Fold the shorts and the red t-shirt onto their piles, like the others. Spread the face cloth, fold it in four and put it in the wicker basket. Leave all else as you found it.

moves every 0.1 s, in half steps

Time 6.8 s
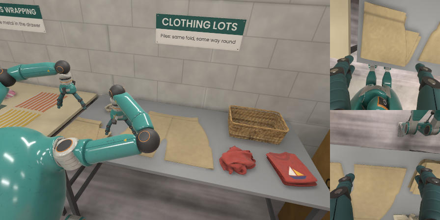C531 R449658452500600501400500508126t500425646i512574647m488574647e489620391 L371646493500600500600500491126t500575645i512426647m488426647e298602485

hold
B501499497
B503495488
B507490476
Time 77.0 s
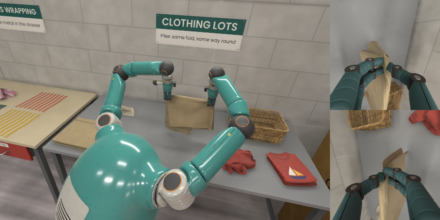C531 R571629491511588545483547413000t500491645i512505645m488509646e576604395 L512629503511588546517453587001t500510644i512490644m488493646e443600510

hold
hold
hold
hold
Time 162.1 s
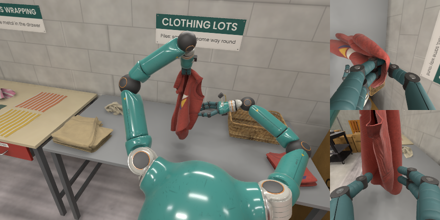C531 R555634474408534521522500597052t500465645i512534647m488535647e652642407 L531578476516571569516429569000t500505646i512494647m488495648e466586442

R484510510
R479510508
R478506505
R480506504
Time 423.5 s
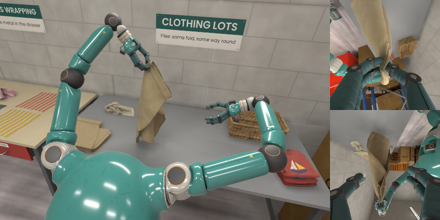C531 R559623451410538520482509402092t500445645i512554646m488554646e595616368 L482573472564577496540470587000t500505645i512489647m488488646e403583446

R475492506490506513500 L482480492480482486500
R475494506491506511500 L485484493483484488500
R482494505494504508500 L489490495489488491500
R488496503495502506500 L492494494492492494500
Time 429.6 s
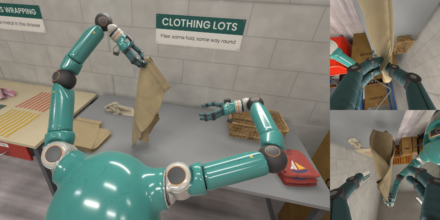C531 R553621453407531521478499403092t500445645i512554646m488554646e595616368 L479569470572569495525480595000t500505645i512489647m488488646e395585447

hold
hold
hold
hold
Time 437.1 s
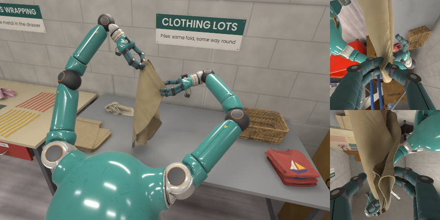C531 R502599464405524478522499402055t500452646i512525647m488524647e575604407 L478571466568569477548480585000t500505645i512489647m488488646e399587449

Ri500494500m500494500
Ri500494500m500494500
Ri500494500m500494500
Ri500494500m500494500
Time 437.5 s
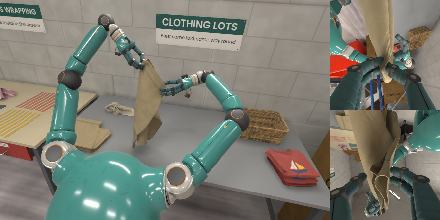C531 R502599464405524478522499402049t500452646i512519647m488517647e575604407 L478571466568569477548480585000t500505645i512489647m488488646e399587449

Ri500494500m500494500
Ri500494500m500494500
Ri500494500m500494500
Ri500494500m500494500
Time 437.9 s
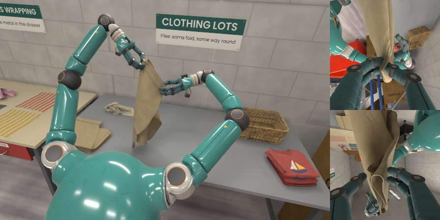C531 R502599464405524478522499402042t500452646i512512647m488510647e575604407 L478571466568569477548480585000t500505645i512489647m488488646e399587449

Ri500494500m500494500
Ri500494500m500494500
Ri500494500m500494500
Ri500494500m500494500
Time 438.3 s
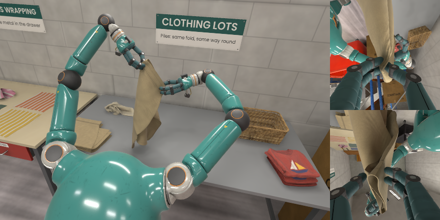C531 R502599464405524478522499402036t500452646i512506647m488504647e575604407 L478571466568569477548480585000t500505645i512489647m488488646e399587449

Ri500494499m500495499
Rt500508499i500495497m500495497
Rt500504500i500497500m500499500
Rt500505500
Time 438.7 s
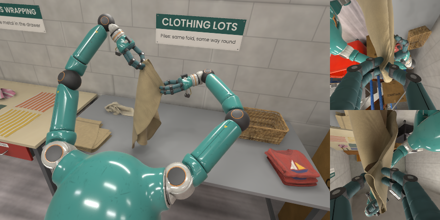C531 R502599464405524478522499402026t500456645i512501646m488500646e575604407 L478571466568569477548480585000t500505645i512489647m488488646e399587449

Rt500505500m500501501
hold
Rt500505500
Rt500505500
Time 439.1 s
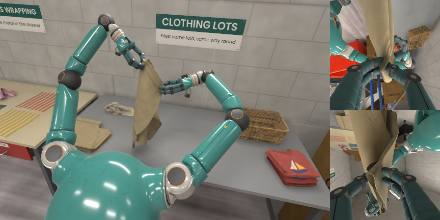C531 R502599464405524478522499402022t500461645i512500647m488500647e575604407 L478571466568569477548480585000t500505645i512489647m488488646e399587449

Rt500505500
Rt500505500
Rt500505500
Rt500505500
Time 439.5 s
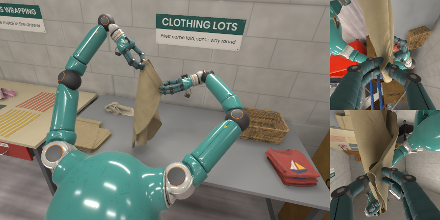C531 R502599464405524478522499402016t500467646i512500647m488500647e575604407 L478571466568569477548480585000t500505645i512489647m488488646e399587449

Rt500505500
Rt500505500
Rt500505500
Rt500505500
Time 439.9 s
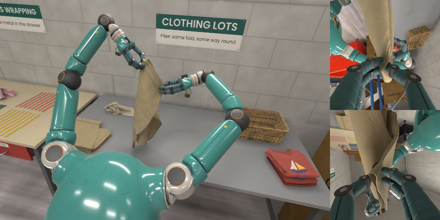C531 R502599464405524478522499402011t500472646i512500647m488500647e575604407 L478571466568569477548480585000t500505645i512489647m488488646e399587449

Rt500505500
Rt500505500
Rt500505500
Rt500505500
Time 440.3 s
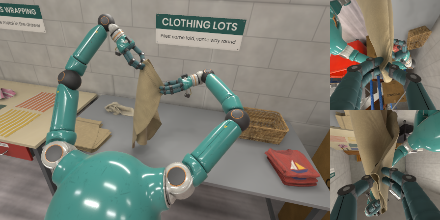C531 R502599464405524478522499402005t500478646i512500647m488500647e575604407 L478571466568569477548480585000t500505645i512489647m488488646e399587449

Rt500506500
Rt500506500
Rt500506500
Rt500507499i500499499
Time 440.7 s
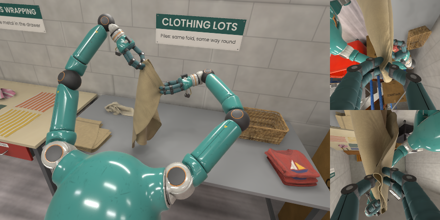C531 R502599464405524478522499402002t500482646i512502648m488501647e575604407 L478571466568569477548480585000t500505645i512489647m488488646e399587449

Rt500507499
Rt500504498i500497498m500498499
Rt500513494i500489494m500490495
Rt500522489i500482490m500483491
Rt500528485i500478487m500478487
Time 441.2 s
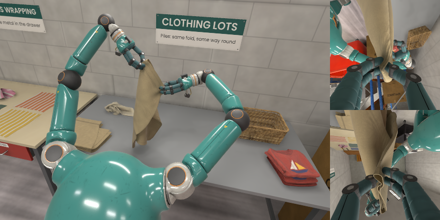C531 R502599464405524478522499402000t500485645i512502647m488500646e575604407 L478571466568569477548480585000t500505645i512489647m488488646e399587449

Rm500479488
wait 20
R502496501502502495500 L497500503
R505492502505506489500 L495502506501498498500
R509486504507510485500 L491502509503494497500
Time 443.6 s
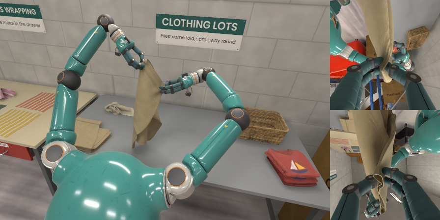C531 R502598464406529482519501402000t500485645i512502647m488500646e575603406 L477571467569569478547479586000t500505645i512489647m488488646e398587449

R513482506509514480500 L489502510503492497500
R511480505510516478500 L490504513503494497500
R509478504512516479500 L490504513503494497500
R508478506511514476500 L489504515503492497500
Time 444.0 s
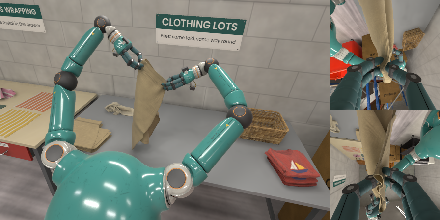C531 R505594466411545496508506401000t500485645i512501647m488500646e574597402 L475572470572568484542476587000t500505645i512489647m488488646e394588450

R508478506511514476500 L489504515503492497500
R504476506510516478500e489478491 L490504513503494497500
R502472505510516478500e489482495 L490502513505494498500e478504494
R502470505510514478500e485482500 L490502513505494498500e478502494
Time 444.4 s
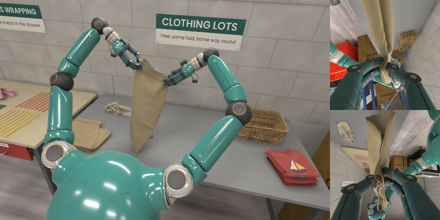C531 R506589467420559509498513401000t500485645i512501647m488500646e572592400 L473573473574567490537472589000t500505645i512489647m488488646e390589450

R502468505511514476500e482480501 L488502512503494497500
R502468505511516476500e479480502 L487506514503492497500
R499468506512516479500e478478501 L490504513503492497500
R499470506510514478500e475480502 L490504513503494497500
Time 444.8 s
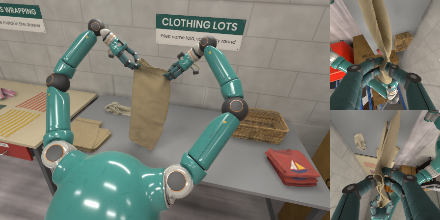C531 R507583469433571523490522403000t500485645i512501647m488500646e567588400 L470574476575565496532469590000t500505645i512489647m488488646e385591449

R498470505510514478500e473478505 L490504513504494495500
R495470506510516478500e471478506 L489504515504492495500
R492470507510516478500e468478507 L489504515503492497500
R490472508510514478500e464478508 L490504513505494498500
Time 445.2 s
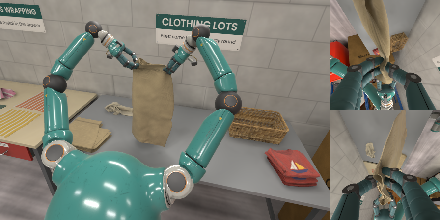C531 R506577471449578535483531406000t500485645i512501647m488500646e561583402 L468575479577563502526466590000t500505645i512489647m488488646e381592449

R489474510510514478500e461478509 L490504513505494498500
R490476508509514480500e465484510 L491504511503494499500
R489478506509512484500e469488510 L491502509503494499500
R491484505508508488500e474490508 L494502508
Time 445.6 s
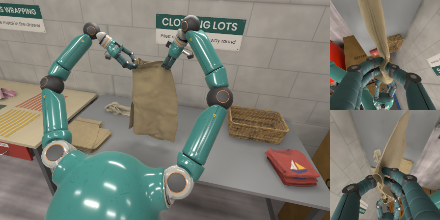C531 R504572473464582545480540411000t500485645i512501647m488500646e553579404 L467576482578562507522463590000t500505645i512489647m488488646e379593449

R494488504504506491500e480492504 L496500505501498498500
L497500503501498498500
hold
hold
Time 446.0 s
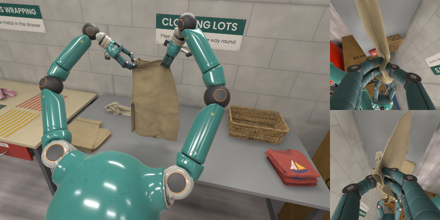C531 R503571474467582546479541411000t500485645i512501647m488500646e550578405 L466576482578562508521463590000t500505645i512489647m488488646e377594449

hold
hold
hold
hold
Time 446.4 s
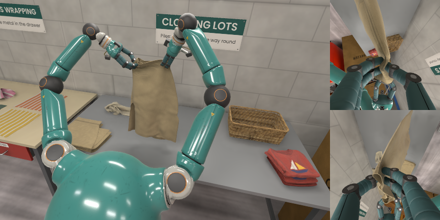C531 R503571474467582546479541411000t500485645i512501647m488500646e550578405 L466576482578562508521463590000t500505645i512489647m488488646e377594449

hold
hold
hold
hold
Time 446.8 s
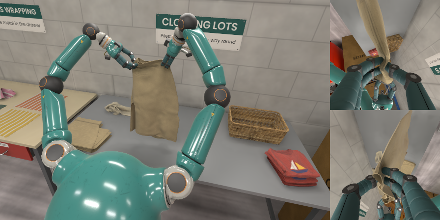C531 R503571474467582546479541411000t500485645i512501647m488500646e550578405 L466576482578562507521463590000t500505645i512489647m488488646e377594449

hold
hold
hold
hold
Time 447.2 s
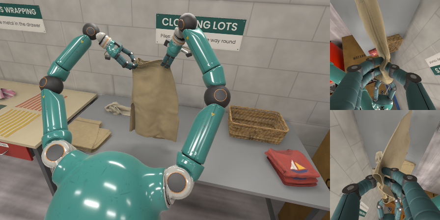C531 R503571474467582546479541411000t500485645i512501647m488500646e550578405 L466576482578562507521463590000t500505645i512489647m488488646e377594449

hold
hold
hold
hold
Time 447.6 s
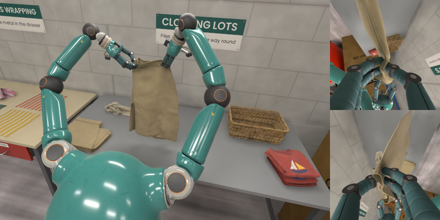C531 R503571474467582546479541411000t500485645i512501647m488500646e550578405 L466576482578562507521463590000t500505645i512489647m488488646e377594449

hold
hold
hold
hold
hold
